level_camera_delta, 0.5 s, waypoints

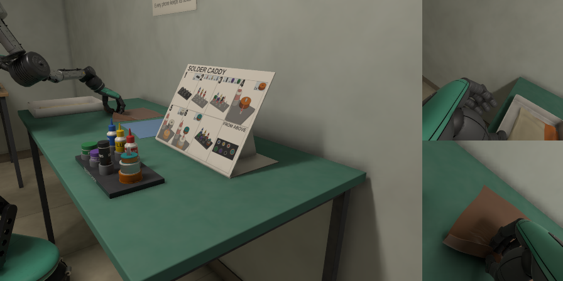R -478 320 1445, 1 100 4, 81 -3 59, 8, tips 17 44 118, 21 63 123, 4 71 124, -12 73 122, -28 74 110. L -985 122 1555, 82 57 -3, -9 8 -99, 40, tips 15 -20 124, 21 -74 125, 4 -75 125, -12 -75 122, -28 -76 109. Base. Camera 334, 0 30 95, 100 0 0

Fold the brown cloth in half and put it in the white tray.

R505500504500500500496t499497503i500496501m500493500r500490500l501490500 L500500500t500500500i500500500l500500500 B500500500
